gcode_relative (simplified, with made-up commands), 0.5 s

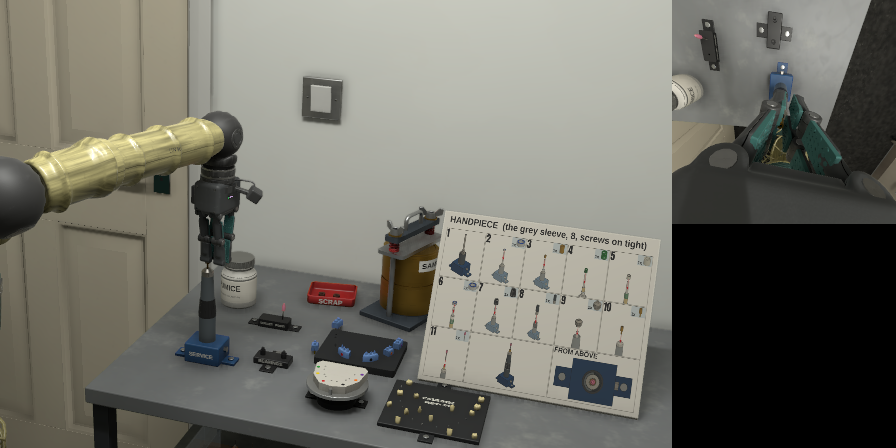R 640 -226 228, -2 -2 -100, -57 -82 3, 8. Base. Camera 562 -1902 896, 17 93 -34, 99 -16 5

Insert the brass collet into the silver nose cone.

G91 G1 X-0.3 Y-0.6 Z-12.5 A0.0 B0.0 C0.0 S0.0
